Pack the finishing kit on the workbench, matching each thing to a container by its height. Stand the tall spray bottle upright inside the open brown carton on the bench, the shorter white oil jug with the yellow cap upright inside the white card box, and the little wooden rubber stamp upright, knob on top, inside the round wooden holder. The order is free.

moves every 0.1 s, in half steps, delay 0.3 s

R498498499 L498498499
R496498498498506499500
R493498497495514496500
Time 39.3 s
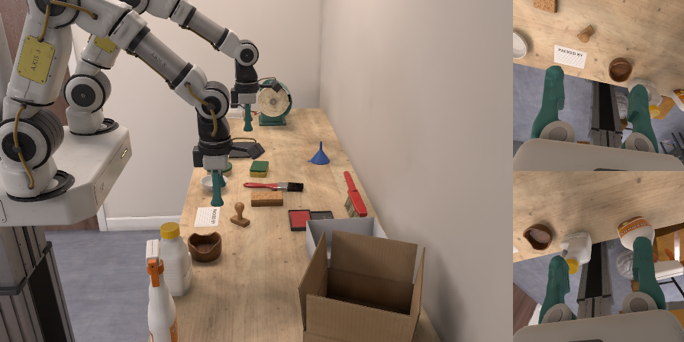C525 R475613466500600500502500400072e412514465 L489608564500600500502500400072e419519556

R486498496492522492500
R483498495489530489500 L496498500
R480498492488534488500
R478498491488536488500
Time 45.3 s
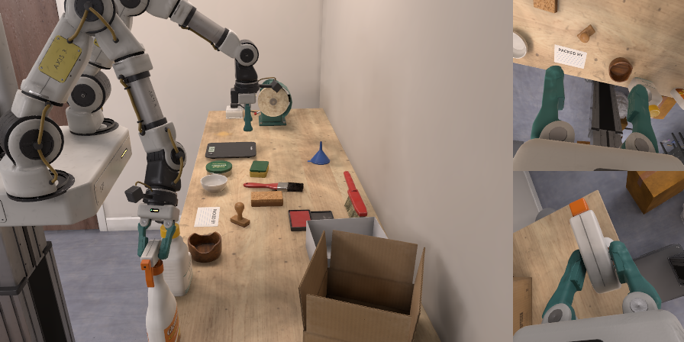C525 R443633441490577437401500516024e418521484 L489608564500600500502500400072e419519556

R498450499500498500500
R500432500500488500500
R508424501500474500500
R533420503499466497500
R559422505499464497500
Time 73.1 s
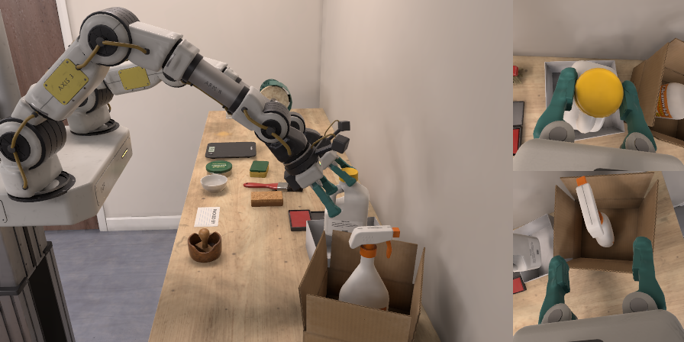C525 R533610450559581496492502400072e434529458 L556628516575564484479500402045e447559538

L497580501
L497584501
L493574501
L493556501
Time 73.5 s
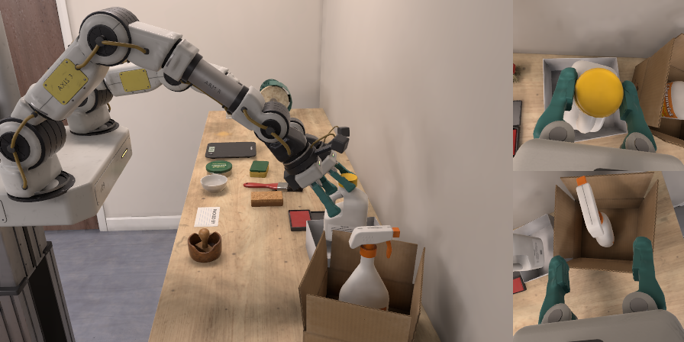C525 R533610450559581496492502400072e434529458 L556634516575564484479500402045e448563538

L493540501
L496530500500500500526
L496514500
hold
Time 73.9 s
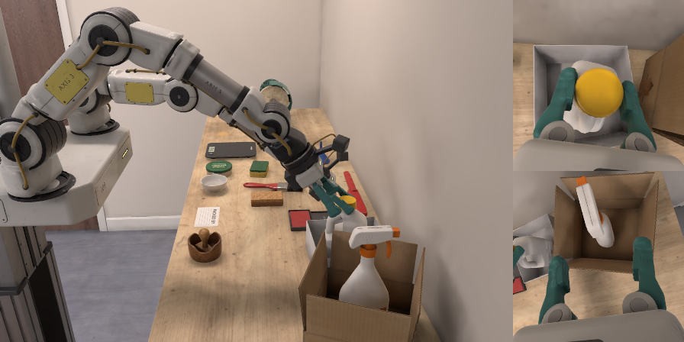C525 R533610450559581496492502400072e434529458 L556649516575564484479500402045e450576538

hold
hold
hold
hold
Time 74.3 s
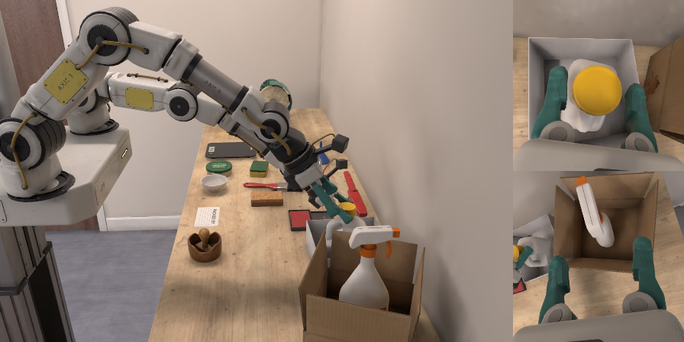C525 R533610450559581496492502400072e434529458 L556654516575564484479500402072e450581538

hold
hold
hold
hold
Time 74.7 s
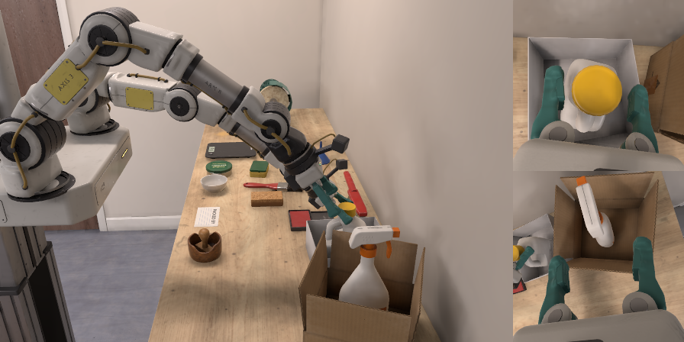C525 R533610450559581496492502400072e434529458 L556654516575564484479500402072e450581538

hold
L480480507
L459464511
L437446515
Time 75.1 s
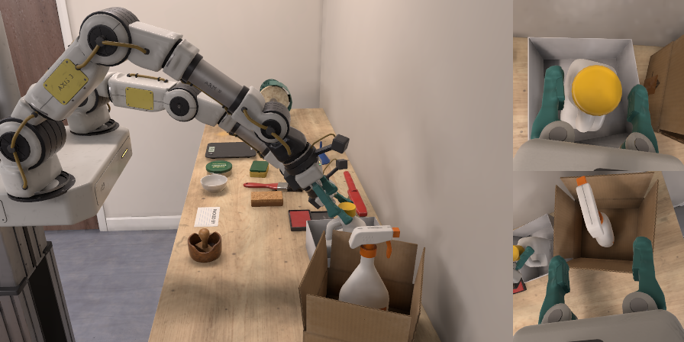C525 R533610450559581496492502400072e434529458 L556654516575564484479500402072e450581538

L424440516
L420442514
L425452514
L440466514
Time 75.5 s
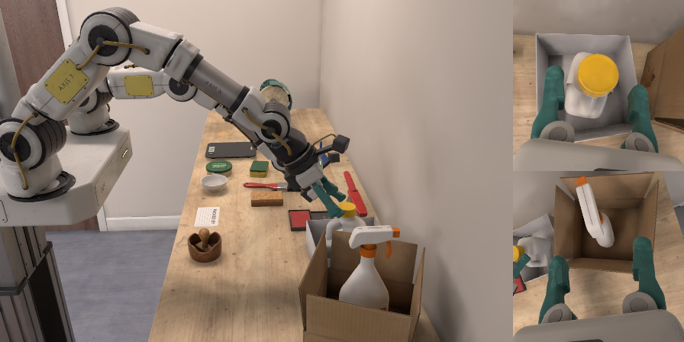C525 R533610450559581497492502400072e434529458 L549648518575564484479500402072e449565540

L457476510
L475486507
L490494504
hold
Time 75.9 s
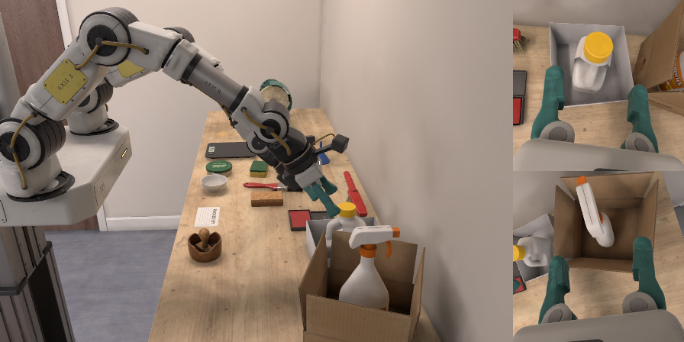C525 R533610450559581496492502400072e434529458 L534638520575564484479500402072e444547544

hold
hold
hold
hold
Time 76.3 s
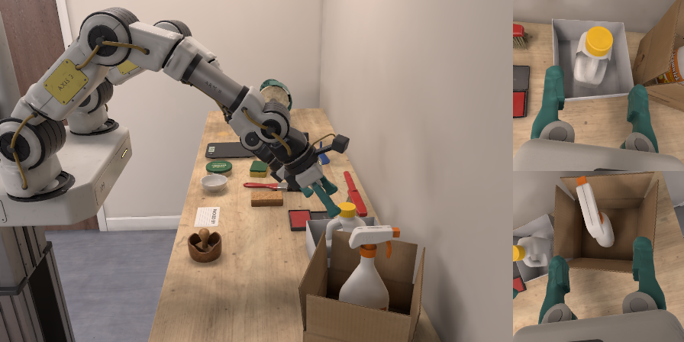C525 R533610450559581496492502400072e434529458 L531637521575564484479500402072e442544545

hold
hold
hold
hold
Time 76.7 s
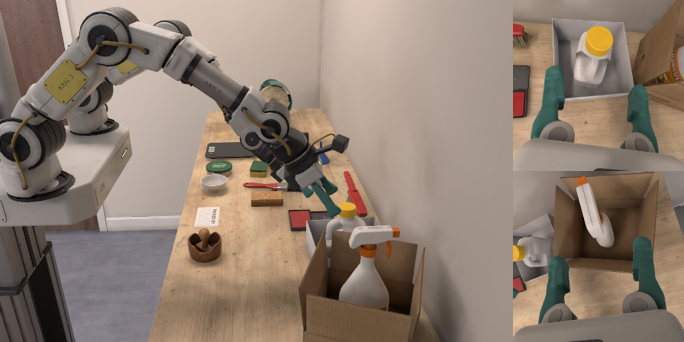C525 R533610450559581496492502400072e434529458 L531637521575564484479500402072e442544545

hold
hold
hold
hold
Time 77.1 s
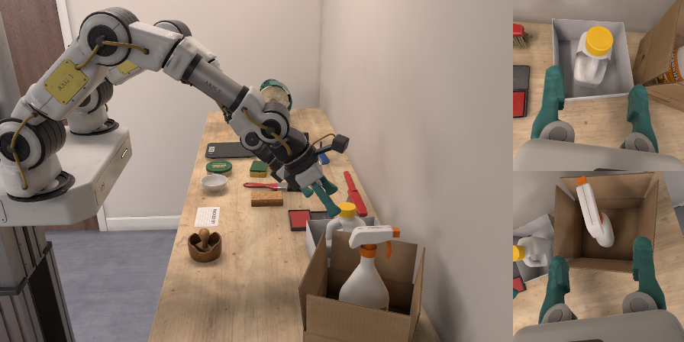C525 R533610450559581496492502400072e434529458 L531637521575564484479500402072e442544545

done
